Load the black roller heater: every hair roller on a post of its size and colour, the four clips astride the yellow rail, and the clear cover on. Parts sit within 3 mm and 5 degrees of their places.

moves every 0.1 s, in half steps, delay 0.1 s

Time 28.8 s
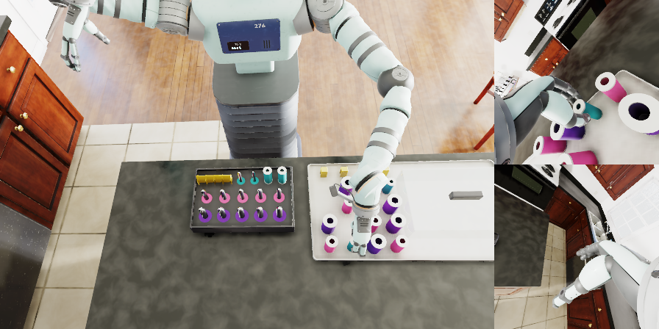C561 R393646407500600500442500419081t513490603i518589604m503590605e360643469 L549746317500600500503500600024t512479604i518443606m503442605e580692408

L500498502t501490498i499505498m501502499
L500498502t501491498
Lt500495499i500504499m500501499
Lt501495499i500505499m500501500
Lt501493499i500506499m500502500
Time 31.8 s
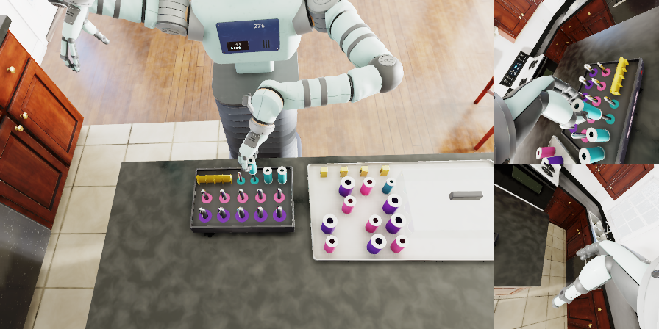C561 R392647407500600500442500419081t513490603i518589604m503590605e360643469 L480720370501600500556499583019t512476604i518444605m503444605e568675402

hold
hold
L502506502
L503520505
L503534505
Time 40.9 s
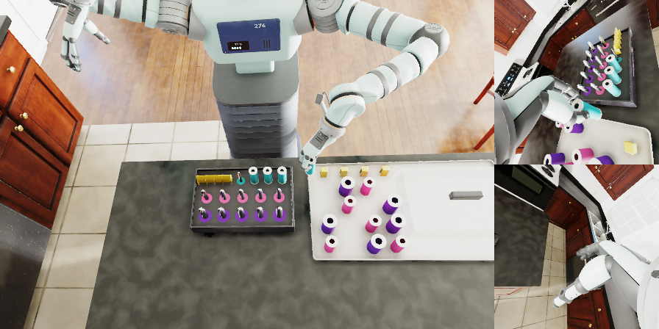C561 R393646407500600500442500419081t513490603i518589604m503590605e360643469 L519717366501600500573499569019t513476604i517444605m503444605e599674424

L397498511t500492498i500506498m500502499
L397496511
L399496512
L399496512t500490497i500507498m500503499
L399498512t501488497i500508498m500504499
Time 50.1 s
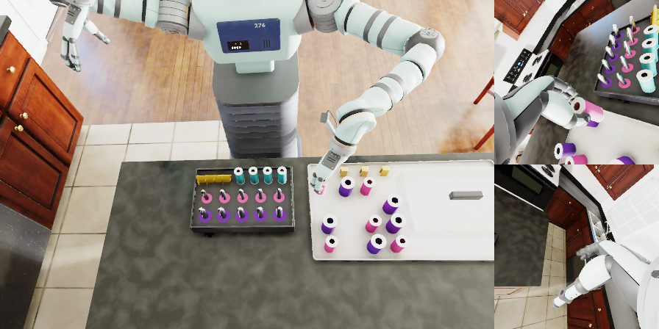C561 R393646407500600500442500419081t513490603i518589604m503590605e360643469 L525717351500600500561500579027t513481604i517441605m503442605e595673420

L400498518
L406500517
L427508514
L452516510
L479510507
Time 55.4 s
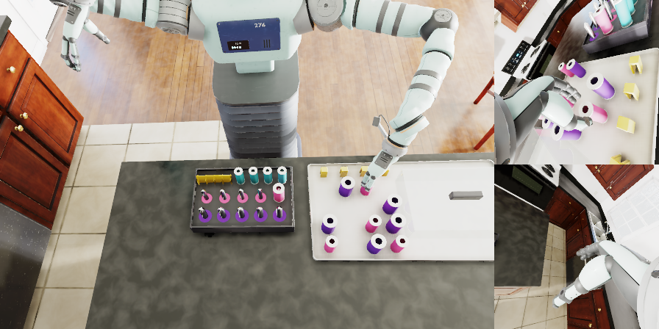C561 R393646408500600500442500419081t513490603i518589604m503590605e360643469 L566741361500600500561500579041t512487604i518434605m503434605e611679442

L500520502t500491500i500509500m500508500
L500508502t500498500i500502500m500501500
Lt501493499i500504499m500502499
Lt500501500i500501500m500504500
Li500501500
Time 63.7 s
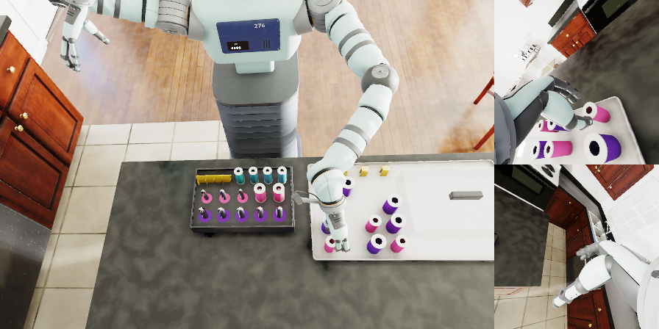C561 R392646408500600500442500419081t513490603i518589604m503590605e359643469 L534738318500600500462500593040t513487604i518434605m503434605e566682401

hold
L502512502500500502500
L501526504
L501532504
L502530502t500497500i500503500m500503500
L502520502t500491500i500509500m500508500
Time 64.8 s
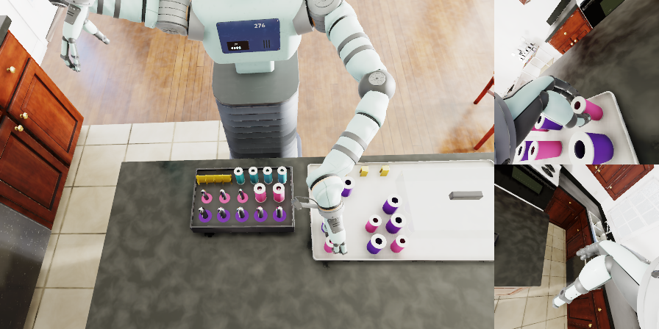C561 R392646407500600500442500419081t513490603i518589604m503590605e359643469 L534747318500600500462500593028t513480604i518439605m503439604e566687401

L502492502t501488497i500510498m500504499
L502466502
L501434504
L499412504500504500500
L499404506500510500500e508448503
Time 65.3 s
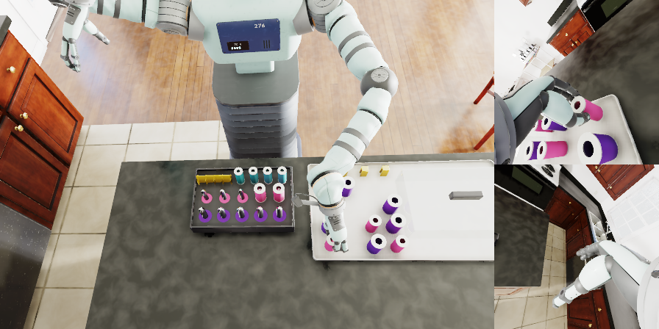C561 R392647407500600500442500419081t513490603i518589604m503590605e359643469 L534740318500600500462500593026t513479604i518440605m503441604e567683402

L488412512500518500500
L472428520500524500500
L454450531502528500500
L437468540502530500500
L425482546500532502500
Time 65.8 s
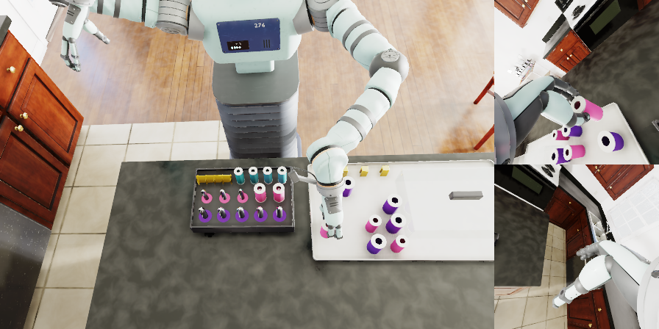C561 R392646408500600500442500419081t513490603i518589604m503590605e359643469 L527719322500600500480500598026t513479604i518440605m503441604e570672403

L419492551500534502500
L418496553500536500500
L418498553500536500500
L416498553502534500500
L417498551502534500500
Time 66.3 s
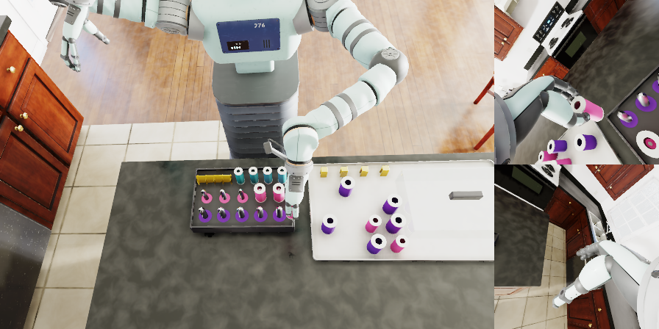C561 R392646408500600500442500419081t513490603i518589604m503590605e359643469 L505717336500600499513501599026t513479604i518440605m503441604e569671403

L419498551500536502500
L418498553500536502500
L418498553500536500500
L423500550500534500500
L439508540502524502500e467508490
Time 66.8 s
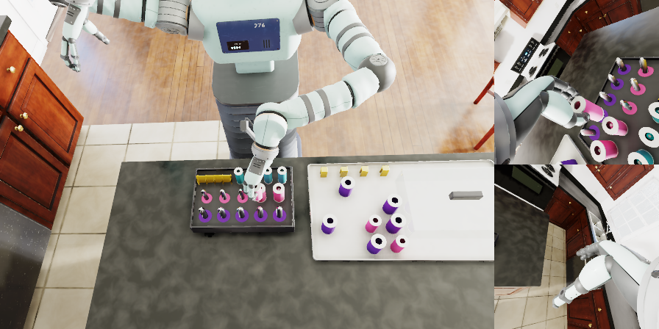C561 R392647407500600500442500419081t513490603i518589604m503590605e359643469 L481717350500600500546500589026t513479604i518440605m503441604e561673400

L459516528502514502500e477508494
L481510515
L499500506500502500500
hold
hold
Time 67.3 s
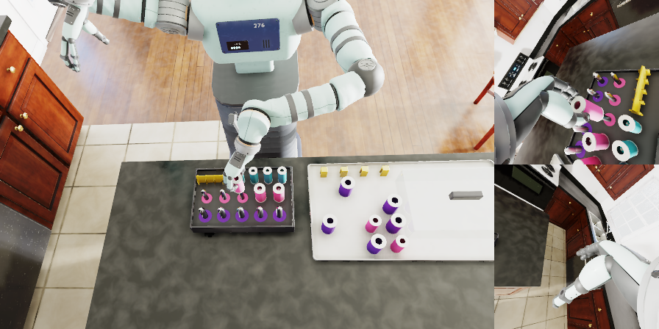C561 R392647407500600500442500419081t513490603i518589604m503590605e360643469 L471720356500600500557500582026t513479604i518440605m503441604e556674399

L504508501
L506520501
L506532501
L504542501
L504548503
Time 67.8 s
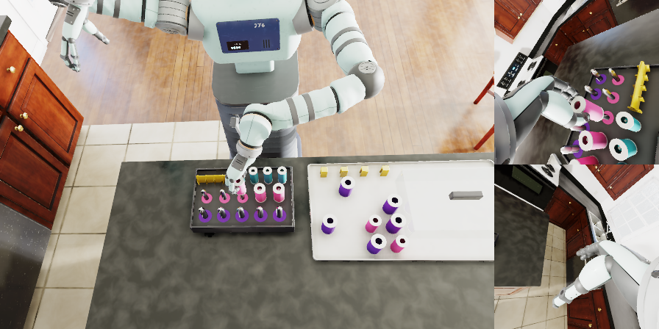C561 R392647408500600500442500419081t513490603i518589604m503590605e359643469 L472725356500600500557500582026t513479604i518440605m503441604e556677399

L501548504
L501540504
L504528503t501491498i499507498m500502499
L504512503t500497500i500503500m500501500
L502502502t500501500i500499500m500499500
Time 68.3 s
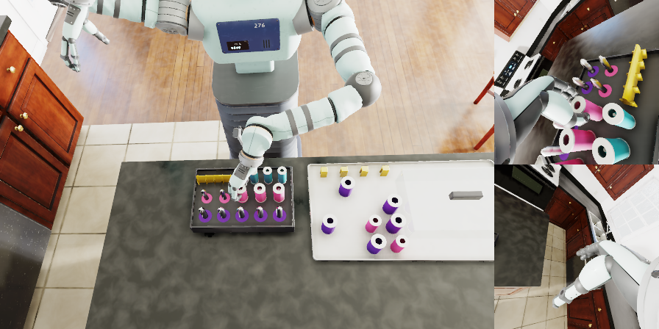C561 R392647407500600500442500419081t513490603i518589604m503590605e359643469 L472737356500600500557500582026t513479604i518440605m503441604e556684399

Lt500501500i500499500m500499500
Lt500501500i500498500m500498500
Lt500502500i500497500m500497500
Lt500504500i500496500m500496500
Li500498500m500498500
Lt500503500m500498500
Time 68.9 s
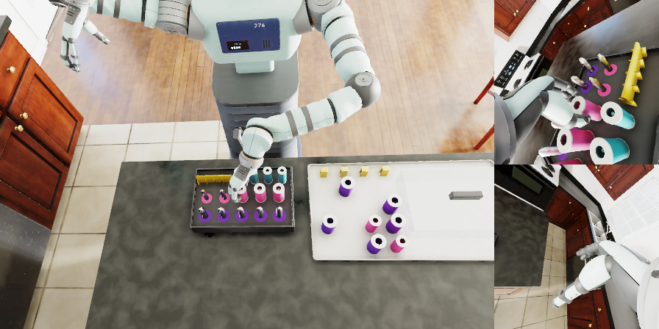C561 R392647407500600500442500419081t513490603i518589604m503590605e359643469 L472738356500600500557500582034t512483604i518436605m503437605e556685399

Lt500502500
Lm500499501
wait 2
L504472503
L508448501t500502500i500499500m501499500
L525450498500494500500
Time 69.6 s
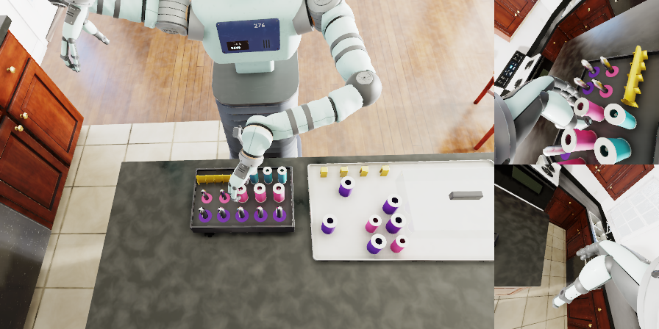C561 R392647407500600500442500419081t513490603i518589604m503590605e359643469 L472734356500600500557500582038t512486604i518435605m503435605e556684399

L548462492500486500500
L569478485500478500500
L584490482500470500500
L588496480500466500500
L588498480500464500500
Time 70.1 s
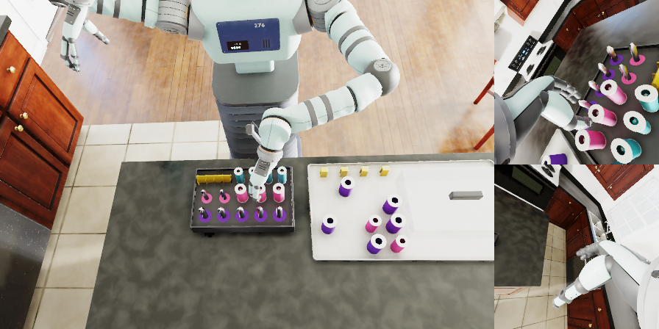C561 R392646407500600500442500419081t513490603i518589604m503590605e360643469 L489727352500600500540500592041t512488604i518434605m504434605e566678401

L588498480500464500500
L588498480500466500500
L586498480500466498500
L586496480500464498500
L588496480500464500500
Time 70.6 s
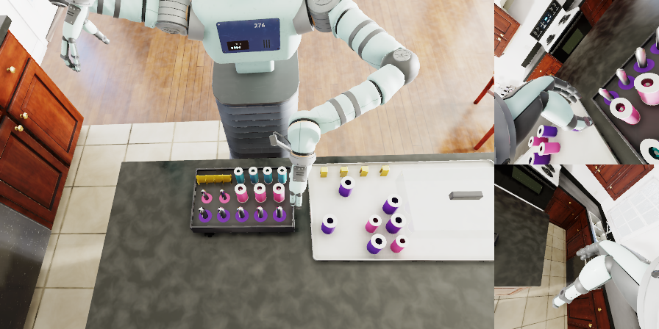C561 R392646408500600500442500419081t513490603i518589604m503590605e359643469 L513728345500600500506500600041t512488604i518434605m504434605e578676407

L588498480500466500500e527486519
L586498480500466498500e522488516
L586496480498464498500
L586498482498464500500
L586498482500466500500
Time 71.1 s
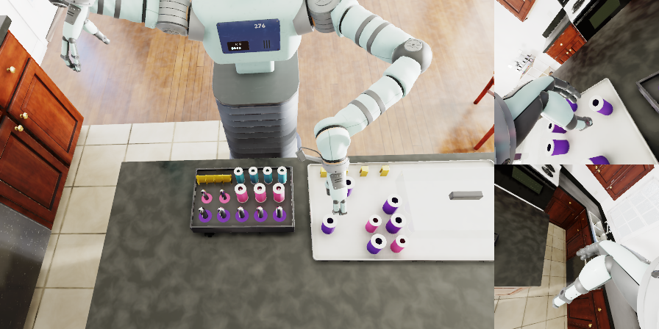C561 R392646407500600500442500419081t513490603i518589604m503590605e360643469 L538728339500600500472500596041t512488604i518434605m504434605e586673412

L586502480500466498500
L584508480500466498500
L578518483500466500500
L569528485498470500500
L548536490498478498500
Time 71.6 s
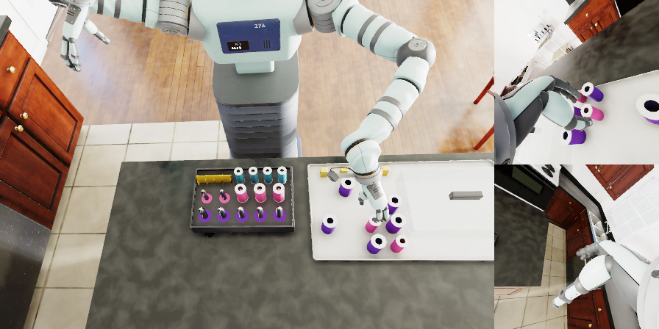C561 R393646407500600500442500419081t513490603i518589604m503590605e360643469 L560731333499600500443499582041t512488604i518434605m504434605e589674414

L525538496500486498500
L508522499
L502504502
hold
hold
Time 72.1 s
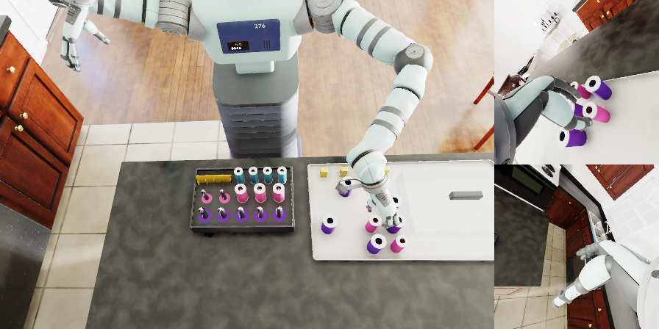C561 R393646407500600500442500419081t513490603i518589604m503590605e360643469 L566738332500600500436500577041t512488604i518434605m504434605e588678413

hold
hold
hold
L498496502
hold
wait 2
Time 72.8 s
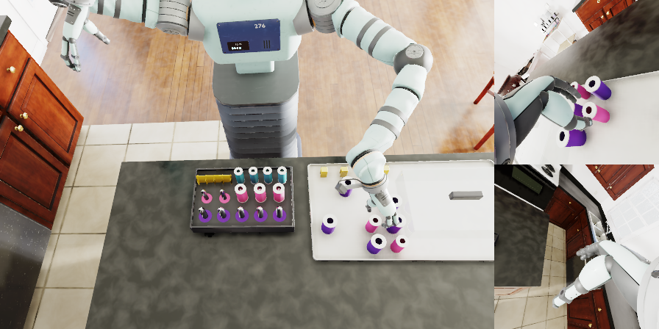C561 R393646407500600500442500419081t513490603i518589604m503590605e360643469 L565738332500600500436500577041t512488604i518434605m504434605e588678413

L501512504500498500500
L501526504
L500532502
L500530502t500497500i500503500m500503500
L500522502t500491500i500508500m500509500
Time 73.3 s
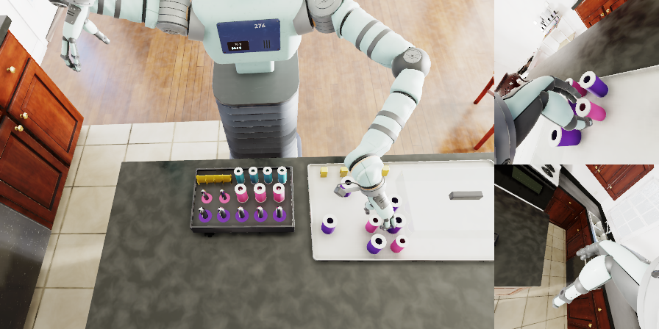C561 R393646407500600500442500419081t513490603i518589604m503590605e360643469 L565744332500600500435500576041t512487604i518434605m504434605e588681412

L500510502498500502500t501497500i500501500m500501500
Lt501493499i500504499m500502499
L501498504500500500500t500497500i500505500m500505500
Lt500496500i500505500m500505500
Lt500502500i500499500m500505500
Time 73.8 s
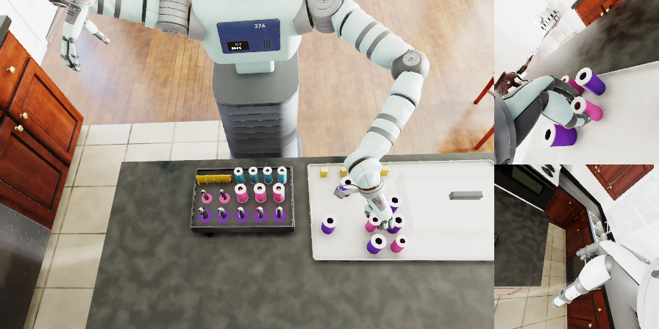C561 R393646408500600500442500419081t513490603i518589604m503590605e360643469 L565747332500600500435500576028t513482604i518440605m504441605e588683412

L500498502t501495499i499502499m500500499
Lt501489498i499505499m500501499
L500492502
L500466502i500506499e500476502
L502434502i500507498m500503499
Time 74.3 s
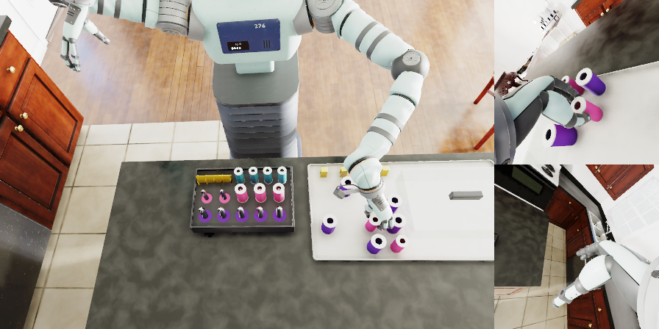C561 R393646407500600500442500419081t513490603i518589604m503590605e360643469 L565745332500600500435500576027t513480604i518440605m504441605e587683412

L502410502500504500500
L495402503500510500500t500491498m500504499
L483412507500518500500
L468428509500524500500t500489498i500508499
L445448513500528500500t501488497
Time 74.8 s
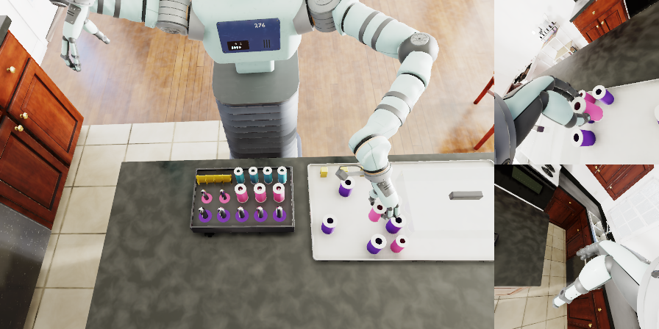C561 R393646408500600500442500419081t513490603i518589604m503590605e359643469 L562723333500600500443500582027t513480604i518441605m504442605e590672415

L424468520500530500500t501486497i499509498m500504499
L409484521500534500500
L401492522500536500500t501487497
L401496524500536500500
L403498524500534502500
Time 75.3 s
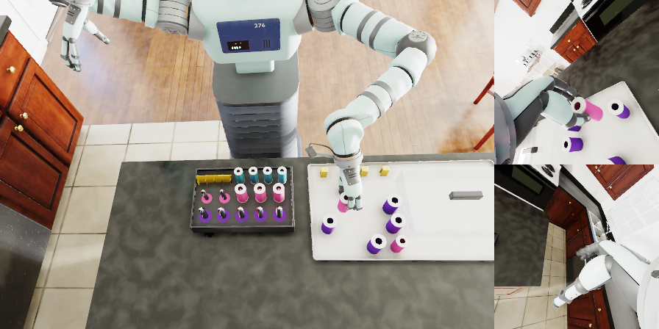C561 R392646407500600500442500419081t513490603i518589604m503590605e359643469 L539717338500600499472501596026t513480604i518441605m503442605e587669414

L401498524500534502500
L400496526500536500500e463502476
L403496524502536500500e463500478
L403498524502536502500e456504474
L401498524500536502500
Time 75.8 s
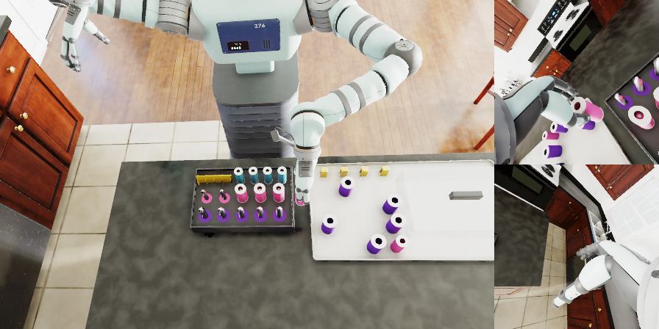C561 R392647407500600500442500419081t513490603i518589604m503590605e360643469 L511717344500600500506500600026t513480604i518441605m503442605e578670408

L403496524500536502500
L403496524500536502500
L403496524500534500500
L403496524500534500500
L403496524500536502500
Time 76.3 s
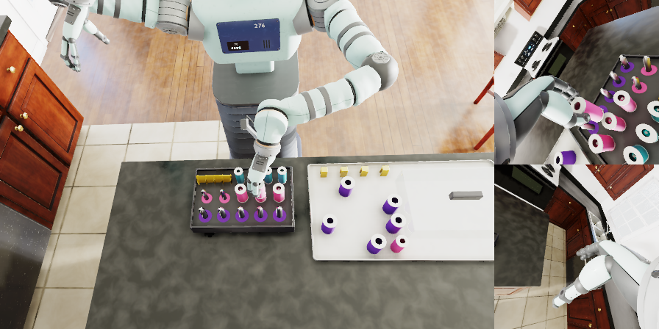C561 R392646407500600500442500419081t513490603i518589604m503590605e360643469 L483717351500600500539500592026t513480604i518441605m503442605e563672401

L403498524500536502500
L409502523498534502500
L428508518498524502500
L453514513500514502500
L480510509
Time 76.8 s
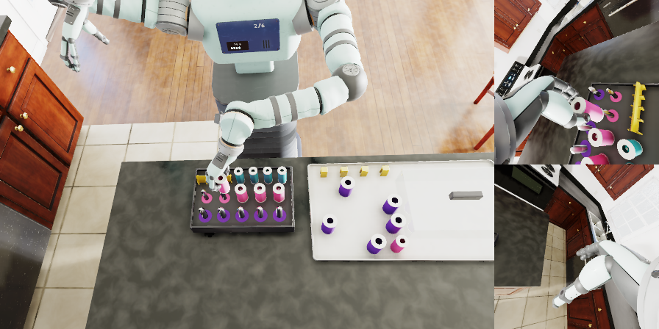C561 R392647407500600500442500419081t513490603i518589604m503590605e360643469 L459719356500600500564500577026t513480604i518441605m503442605e546676398

L497502504500502502500
hold
hold
hold
hold
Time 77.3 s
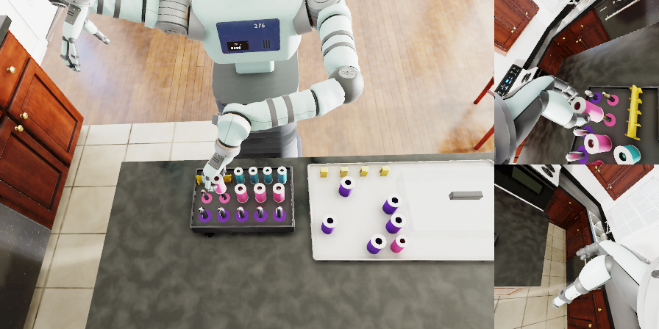C561 R392646407500600500442500419081t513490603i518589604m503590605e360643469 L457720357499600500565501576026t513480604i518441605m503442605e544677397

L504496503
hold
hold
hold
L504508503
L506520503
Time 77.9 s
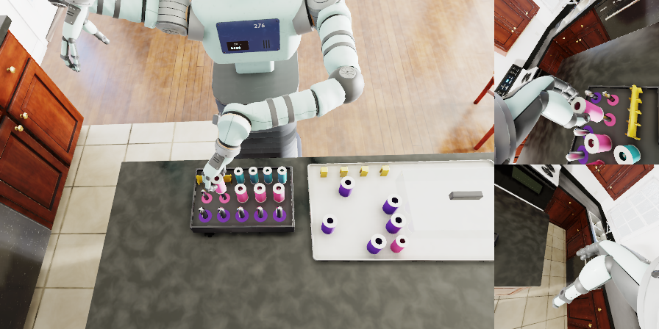C561 R392647407500600500442500419081t513490603i518589604m503590605e360643469 L457720357499600500565501576026t513480604i518441605m503442605e544677397

L504532503
L504542503
L504548503
L502546502
L502538502
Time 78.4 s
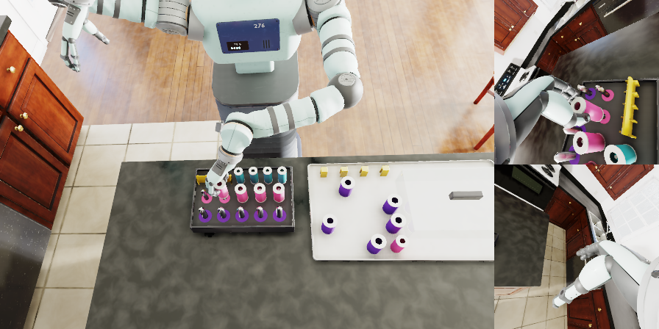C561 R392647407500600500442500419081t513490603i518589604m503590605e360643469 L458731357499600500565500576026t513480604i518441605m503442605e544684397

L502528502t500490498i500507499m500503499
L502514502t500497500i500502500m500501500
Lt500501500i500499500m500499500
Lt500501500i500499500m500499500
Lt500501500i500498500m500498500
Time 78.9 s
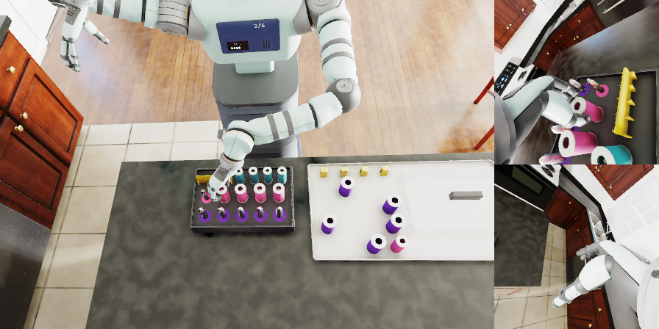C561 R392646407500600500442500419081t513490603i518589604m503590605e360643469 L458738357499600500565501576028t512481605i518440606m503441605e544688398

Lt500502500i500498500m500497500
Lt500505500i500495500m500495500
Li500496500
Li500498500
hold
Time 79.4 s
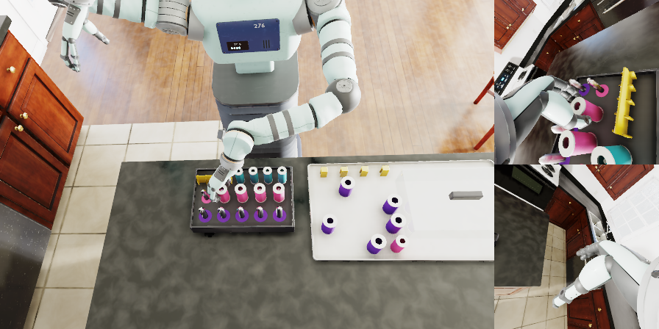C561 R392647407500600500442500419081t513490603i518589604m503590605e360643469 L458738357499600500565500576037t512485605i518435606m503436605e544688398

Lt501500500
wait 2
L504470503
L510446500t500501500i500499500m500499500
L534450493500494500500
L561466486500488500500
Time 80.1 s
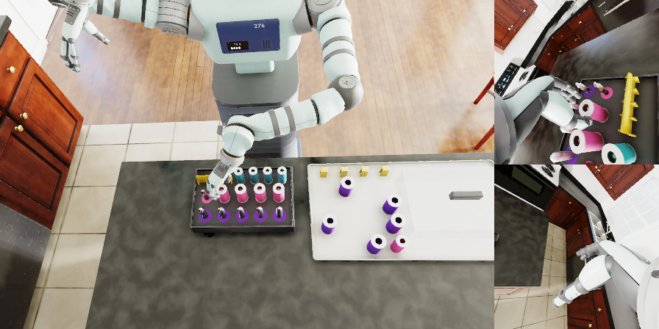C561 R392647407500600500442500419081t513490603i518589604m503590605e360643469 L459731356499600500565501576040t513487605i518434606m503435605e545685397

L583480475500480500500
L600492470500474500500e563484510
L605496469500472500500
L605496469500472498500
L604498471500472498500
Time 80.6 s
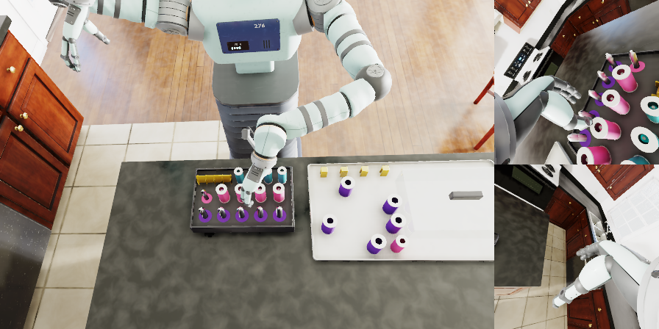C561 R392646407500600500442500419081t513490603i518589604m503590605e360643469 L484727348499600500546501589041t513487605i518434606m503434605e561680400

L604498471500472500500
L602496470500474500500
L604498471500474498500
L605498469500472498500
L603496468500472500500
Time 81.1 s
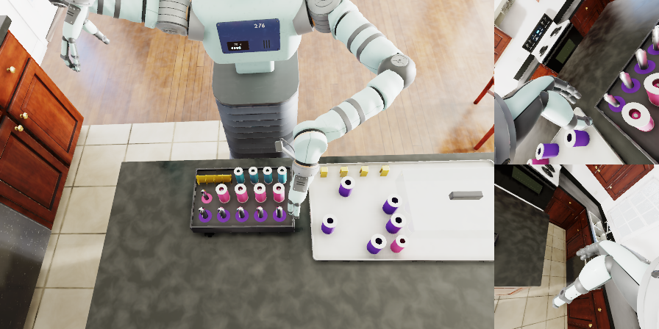C561 R392646408500600500442500419081t513490603i518589604m503590605e360643469 L513728339500600500522500598041t513487605i518434606m503434605e577679406

L603496468500472500500
L604498471500472500500
L604498471498472498500
L602496470498472498500
L602496470500472500500e511494508
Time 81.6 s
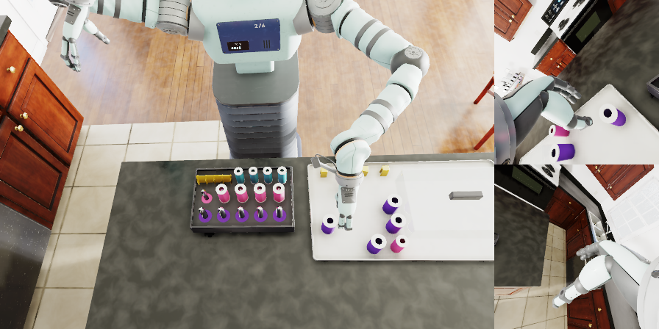C561 R392646407500600500442500419081t513490603i518589604m503590605e360643469 L542728329500600500495500600041t513487605i518434606m503434605e586679411

L602498470500472500500
L603500468498472498500
L600506470498472498500
L592516473500474500500
L579528477500478500500
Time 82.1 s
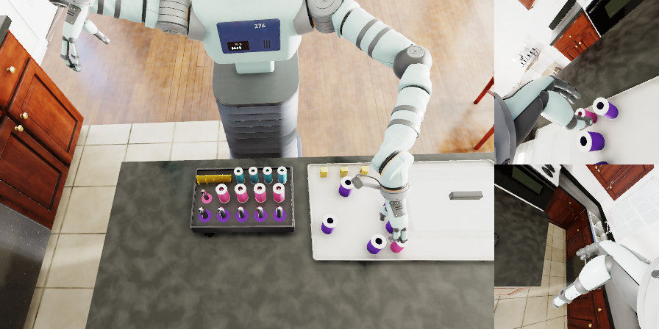C561 R393646407500600500442500419081t513490603i518589604m503590605e360643469 L570729320499600500468500595041t513487605i518434606m503434605e588679413

L553538486498482498500
L525540494498488498500
L511524498
hold
hold
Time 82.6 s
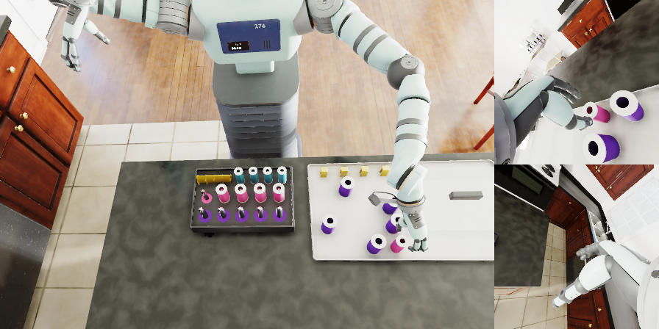C561 R393646407500600500442500419081t513490603i518589604m503590605e360643469 L581738316500600500457500590041t513487605i518434606m503434605e585685411

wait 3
L498498502
hold
hold
L499496504
hold
hold
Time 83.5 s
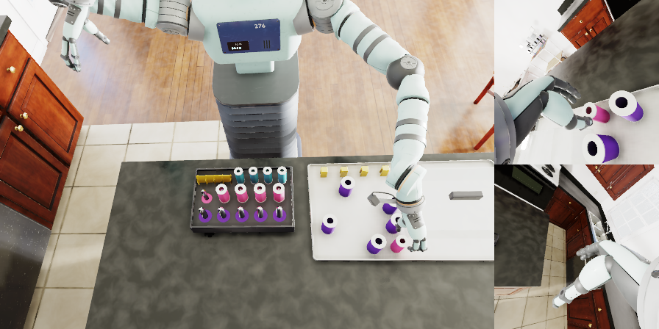C561 R393646407500600500442500419081t513490603i518589604m503590605e360643469 L580738316500600500457500590041t513487605i518434606m503434605e585685411

L499510504
L499526504
L499532504
L500530502t500497500i500503500m500503500
L500520502t500491500i500509500m500509500
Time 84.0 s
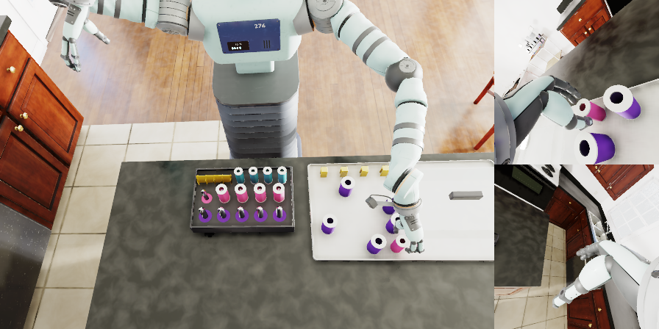C561 R393646407500600500442500419081t513490603i518589604m503590605e360643469 L580744316500600500457500590040t513487605i518434606m503434605e585688411

L499508504t500497500i500502500m500501500
L499502504t500493499i500504499m500502499
Lt501488497i500507498m501504498
Lt501485497i499510498m501506499
L502496502t501487497
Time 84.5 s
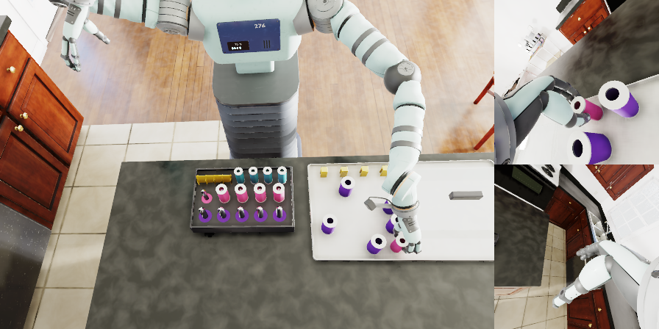C561 R393646408500600500442500419081t513490603i518589604m503590605e360643469 L580747317500600500457500590027t513480604i518440605m503440605e584689410

L502490502
L500462502i500509498
L500430502e504464501
L497408504500504500500e506454503
L495400505500508500500e505454505
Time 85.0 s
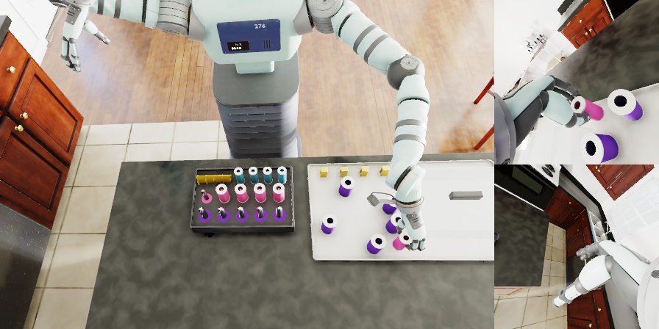C561 R393646407500600500442500419081t513490603i518589604m503590605e360643469 L580736316500600500458500591026t513479604i518440605m504441605e585685411

L478412511500514500500
L459428514500518500500
L436452520502520500500
L417474527502522500500
L404486529500522502500
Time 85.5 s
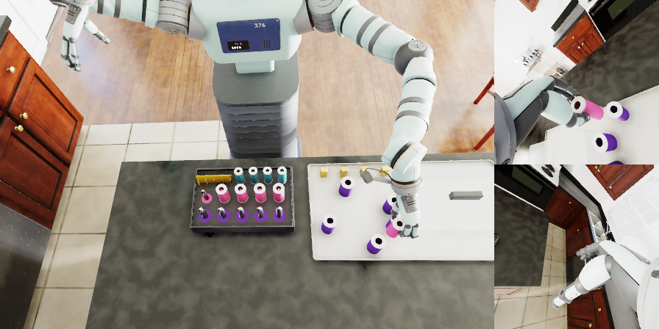C561 R393646408500600500442500419081t513490603i518589604m503590605e359643469 L569718320500600500472500596026t513479604i518440605m504441605e587675413

L397494532500524502500
L395498533500526500500
L397498532500526500500
L397498532502526502500e476492484
L395498531502524502500e471492481
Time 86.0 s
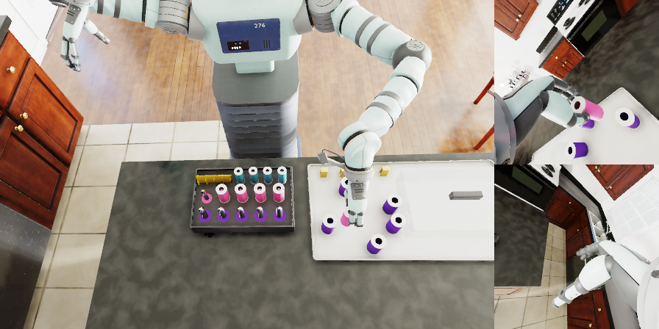C561 R393646408500600500442500419081t513490603i518589604m503590605e359643469 L540717328500600499496501600026t513479604i518440605m504441605e586674412

L395496533500524500500e467500478
L397498532500526500500
L397496532500526502500
L397496532500524502500
L397496532500524500500
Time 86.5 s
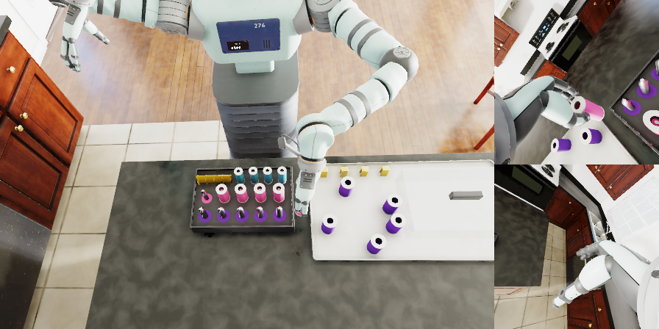C561 R392646407500600500442500419081t513490603i518589604m503590605e359643469 L511717337500600500520500598026t513479604i518440605m504441605e577674406

L397496532500526500500
L399498532500526502500
L399496532500526502500
L399496532500524502500
L397498532500524500500
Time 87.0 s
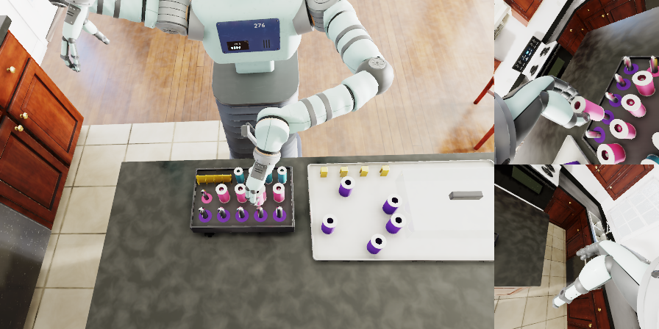C561 R392647407500600500442500419081t513490603i518589604m503590605e359643469 L482717346500600500543500590026t513479604i518440605m504441605e561675400

L399496532500526500500
L399496532500526502500
L399498534500524502500
L403500533500524502500t502488497m500504498
L425508524500518502500
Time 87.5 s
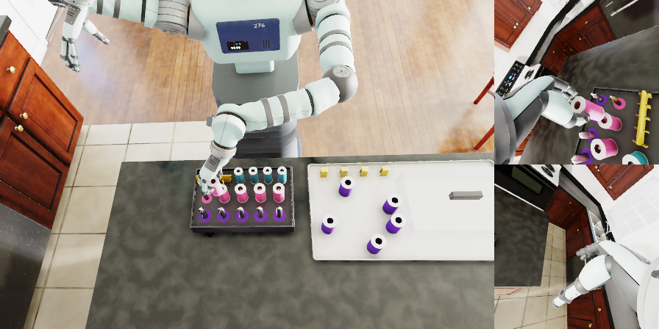C561 R392647407500600500442500419081t513490603i518589604m503590605e360643469 L453717354500600500564500577026t513479604i518440605m504441605e540676398

L450516518498510502500
L478510511
L497500504500502500500
hold
L504496503500500502500
